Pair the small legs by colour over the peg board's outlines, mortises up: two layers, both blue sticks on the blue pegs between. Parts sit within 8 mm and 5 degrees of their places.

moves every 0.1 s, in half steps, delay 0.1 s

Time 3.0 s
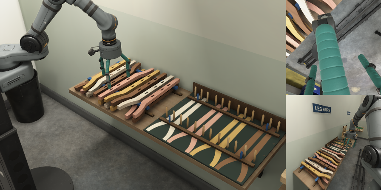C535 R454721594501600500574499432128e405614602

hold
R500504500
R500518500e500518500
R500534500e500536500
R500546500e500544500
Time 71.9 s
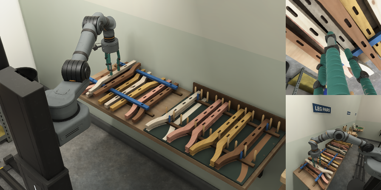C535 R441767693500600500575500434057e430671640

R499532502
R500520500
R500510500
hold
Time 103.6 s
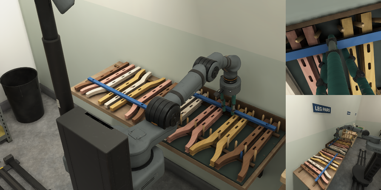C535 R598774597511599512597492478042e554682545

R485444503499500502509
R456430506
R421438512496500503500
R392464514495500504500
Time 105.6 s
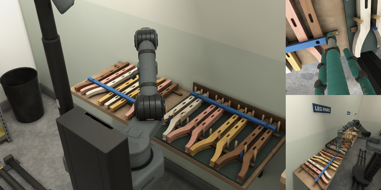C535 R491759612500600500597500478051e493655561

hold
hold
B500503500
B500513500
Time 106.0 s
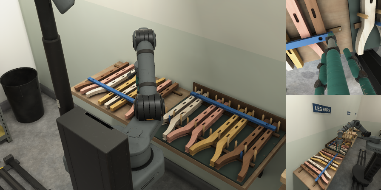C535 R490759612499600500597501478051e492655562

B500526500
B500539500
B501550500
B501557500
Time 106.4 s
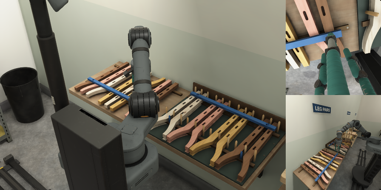C535 R481759620499600500597501478051e481655572

B500561499
B500562499
B500559500
B500553500
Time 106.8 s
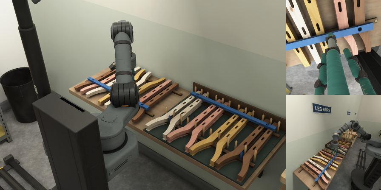C535 R462759639499600500597501477051e462655590

B500544500
B500533500
B500521500
hold
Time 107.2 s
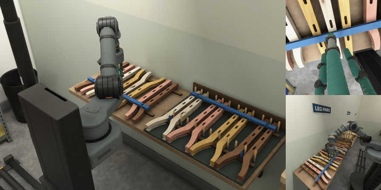C535 R448759651500600500597500477051e450655601

hold
hold
hold
hold
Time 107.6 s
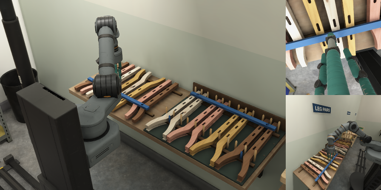C535 R449759651499600500597501477051e451655601

hold
hold
R500504500
R497526501
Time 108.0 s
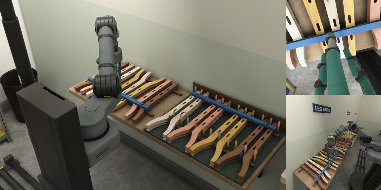C535 R448759651499600500597501477051e450655601

R495550502
R496566503501498498500
R496570503
R497556501
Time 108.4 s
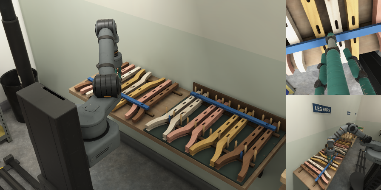C535 R447770652500600500598500478051e449663605

R499536502
R500516500
hold
hold
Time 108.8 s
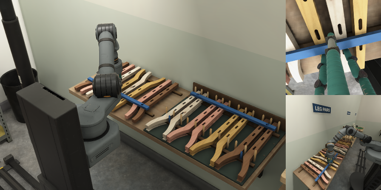C535 R447777652500600500598500478051e449666607

R500498500500500500470
hold
hold
hold
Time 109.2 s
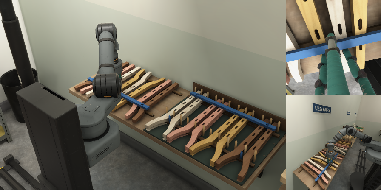C535 R447777652500600500598500478043e449666606

hold
hold
hold
hold
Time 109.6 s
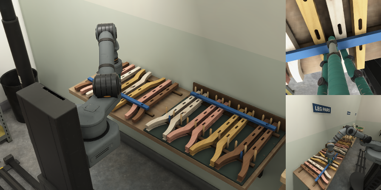C535 R447777652500600500598500478033e449666606

hold
hold
R500478500
R505452496
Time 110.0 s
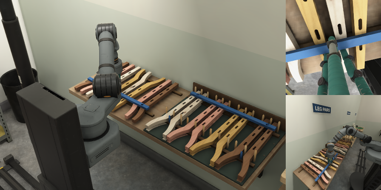C535 R447777652500600500598500478033e449664606

R522426480
R543416462499500502500
R566436440
R585466423
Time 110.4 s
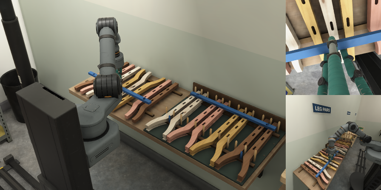C535 R453761646500600501598501478033e456651596

R592486413
R592496413
R592500413
R592500413
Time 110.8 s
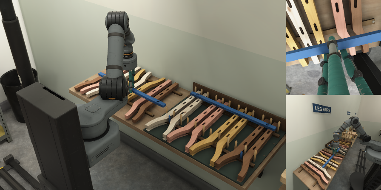C535 R473759628499600501598501478033e470643584

R594498414
R594498414
R592500413
R591500415
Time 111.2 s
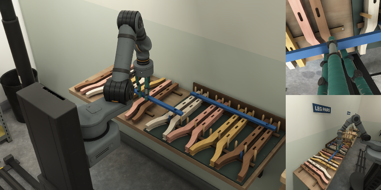C535 R494758609499600501598501479033e483639571

R593500416
R594500414
R592500413
R593500416
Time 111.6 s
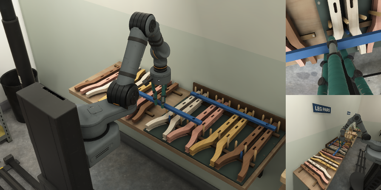C535 R514759590499600500598501479033e497638558

R593500416
R594500414
R594500414
R593500416
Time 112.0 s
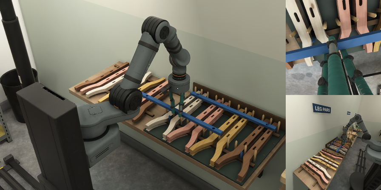C535 R535759571499600500598501479033e509640545

R590504417
R583508422
R564516441
R540520465
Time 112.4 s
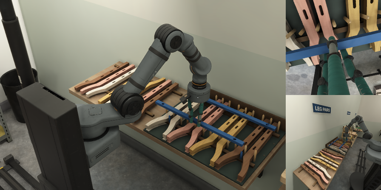C535 R554760554499600500598501478033e520644534

R517514486
R505504496
R500500500
hold
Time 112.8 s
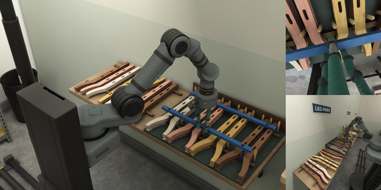C535 R557763550500600500598500478033e522646533

R499502502
R499514502502500501500
R499528502
R502532501
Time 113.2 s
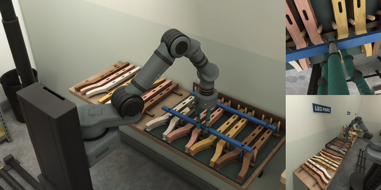C535 R557765551499600500598501478033e523647534

R502528501
R500522500
R498518499
R500516500
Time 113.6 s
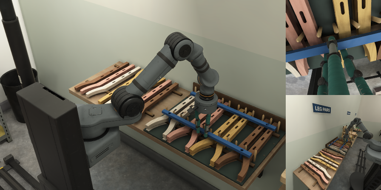C535 R557771551500600500598500478033e526651535

R500516500
R500516500
R500514500
R500508500
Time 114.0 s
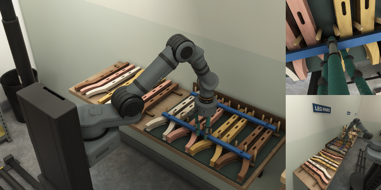C535 R557775551500600500598500478033e527653536

hold
hold
R500500500500500500500
hold
hold
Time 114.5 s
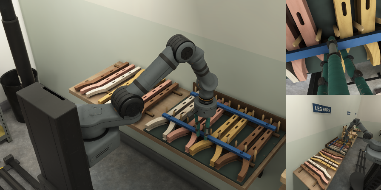C535 R557775551500600500598500478033e527653536

hold
R500500500500500500510
R500500500500500500509
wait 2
R500492500
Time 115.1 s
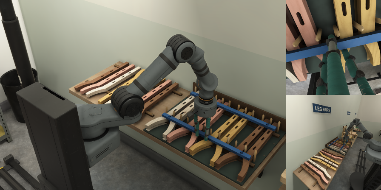C535 R557775551500600500598500478042e527653536

R500472500501500503500
R493450508501502503513
R479430530499504502500
R460430558497508501500
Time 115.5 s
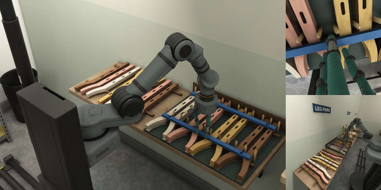C535 R557767552499600501597501477043e522647535

R441454584497512501500
R431480599500514500500
R426496603500516500500
R426498603500516500500
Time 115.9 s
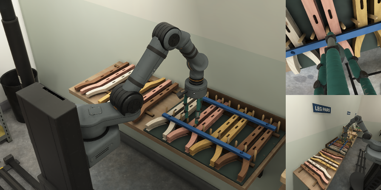C535 R544759570499600500595501468055e511642548

R425498605499516502500
R427500606500516500500
R428500604500516500500
R428500604502516501500
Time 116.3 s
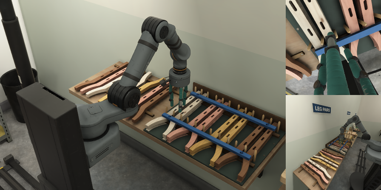C535 R527758593499600500590500457055e500643564

R426500603502516501500
R426498603500516500500
R426498603500516500500
R428500604502514501500
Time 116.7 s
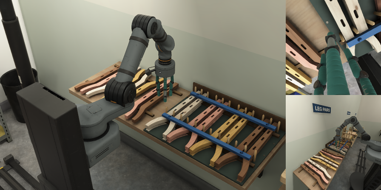C535 R511758616499600499584500446055e489647579

R429502602502514501500
R430508601501516498500
R433524595501516498500
R441540580503512499500
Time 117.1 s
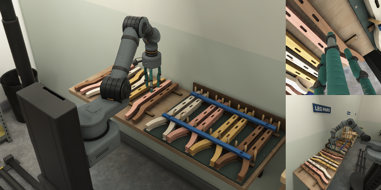C535 R495759638499600499577500436055e478656594

R467548548502506501500
R489542521
R500522504503500499500
R502506501503500499500
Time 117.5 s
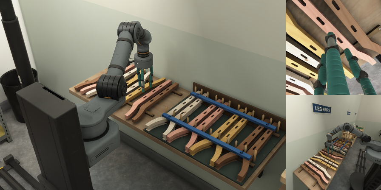C535 R489768648499600499574500433055e476664600

hold
hold
R501500498 B500502500
B500508500
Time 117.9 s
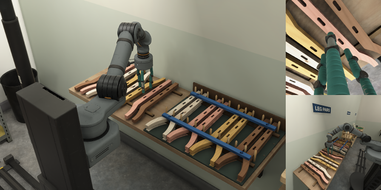C535 R489769648499600500574501433055e476663600

B500518500
B500530500
B500541500
B500549500
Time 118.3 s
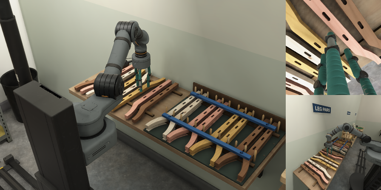C535 R482768654499600500574501433055e467663608

B500556500
B500561499
B500565499
B500566500
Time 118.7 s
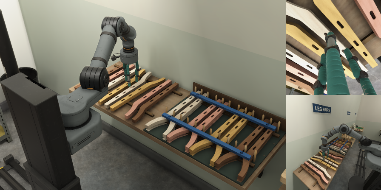C535 R464768671499600500574501433055e448663626

B500566500
B500563500
B500559500
B500553500
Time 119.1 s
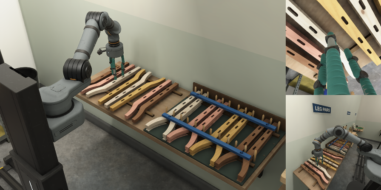C535 R442769690499600500574501433055e427663645

B500545500
B500536500
B500526500
B500516500
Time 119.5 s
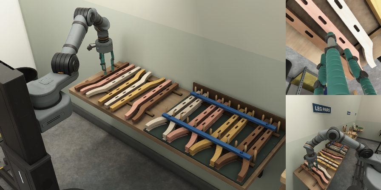C535 R429769703499600500574500433055e415663656

hold
hold
hold
hold
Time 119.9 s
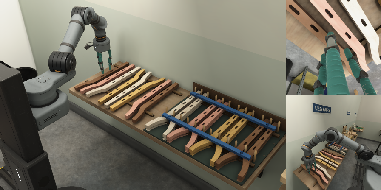C535 R427768704499600500574501433055e414663657

hold
hold
hold
R498522504
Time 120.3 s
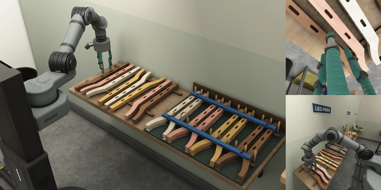C535 R427768705499600500574501433055e414663657

R496542507501500498500
R499550506
R499544502
R500538500500502500500
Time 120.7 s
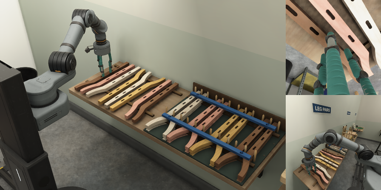C535 R427777706500600500574500433055e414669660

R500530500
R500516500
hold
hold
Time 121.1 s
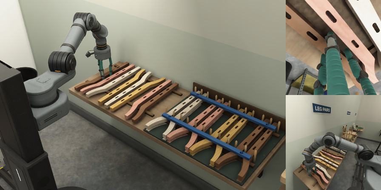C535 R427782706500600500573500432055e414672661

R500500500500500500477
hold
hold
hold
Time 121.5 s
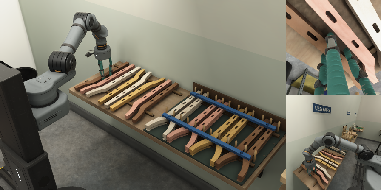C535 R427782706500600500573500432046e414672661

hold
hold
hold
hold
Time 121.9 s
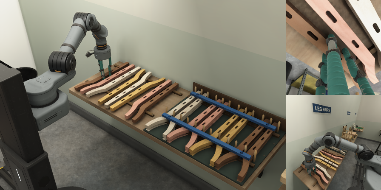C535 R427782706500600500573500432044e414672661

R502478501
R503454499
R507424495
R516404484
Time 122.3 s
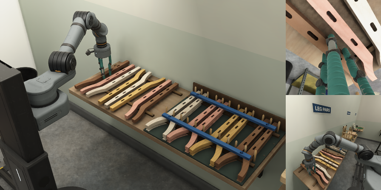C535 R427776705500600500573500432044e414666658

R541410463500500500500
R565434442
R582466428
R588488422
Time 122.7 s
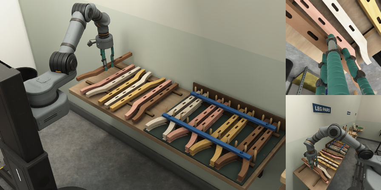C535 R437759696500600501574500432044e421654647

R589498419
R589498419
R588498421
R587500420
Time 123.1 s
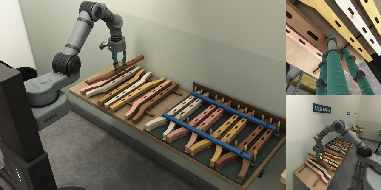C535 R457758679500600501574500432044e434650636

R588500421
R588500421
R588500421500500500500
R588500421
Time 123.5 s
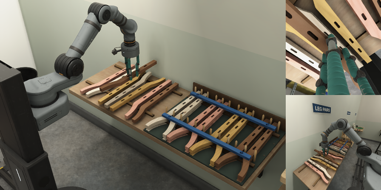C535 R476759661500600500574500432044e446650625

R588500421
R588500421
R588500421
R588500422
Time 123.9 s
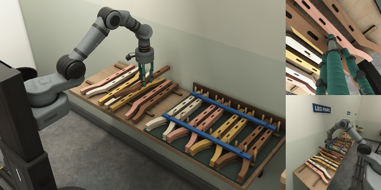C535 R493759646500600500574500432044e455652616

R587500424
R580500427
R563500443
R543500462
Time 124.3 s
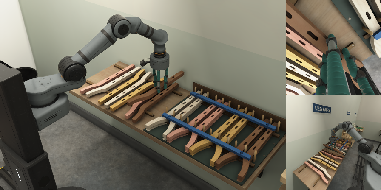C535 R514759627499600500574501432044e468660603

R520498484
hold
hold
R499498502
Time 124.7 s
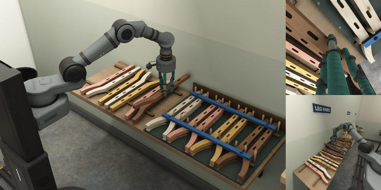C535 R518759624500600500574500432044e469661602

B500499500
B500495500
B500488500
B500480500
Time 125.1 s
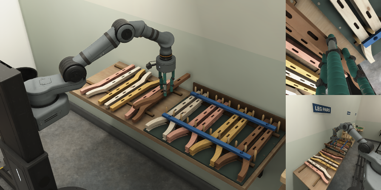C535 R518759623500600500574500432044e470661600

B500471500
B500463500
B500456499
B500450499
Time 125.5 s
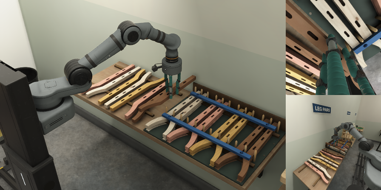C535 R528759614500600500574500432044e482661590

B500444500
B500439500
B500436499
B500433499
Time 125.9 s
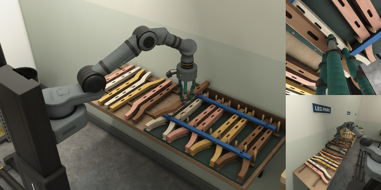C535 R547759596500600500573500432044e501661572

B501431499
B501430500
B500430500
B500431499
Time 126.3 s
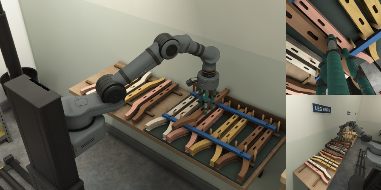C535 R570759575500600500573500432044e524661551

B500434499
B500437500
B501441500
B501446499
